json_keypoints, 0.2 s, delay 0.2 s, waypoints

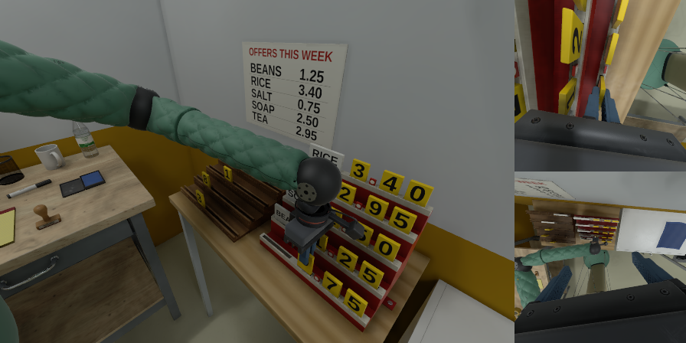R 654 -230 678, 0 0 -100, 0 -100 0, 110. L 546 -165 28, 0 0 -100, -95 30 0, 7. Camera 199 -256 474, 72 45 -53, 51 -86 -3
{"right": {"points": [654.0, -230.3, 797.8, 653.7, -165.3, 677.8, 653.7, -295.3, 677.8]}, "left": {"points": [546.4, -165.5, 148.5, 533.4, -161.2, 28.5, 558.9, -169.3, 28.5]}}

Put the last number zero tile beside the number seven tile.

{"right": {"points": [654.1, -231.0, 797.6, 653.9, -166.1, 677.5, 653.9, -296.1, 677.7]}, "left": {"points": [546.2, -165.7, 132.0, 536.8, -162.8, 12.0, 555.9, -168.7, 12.0]}}
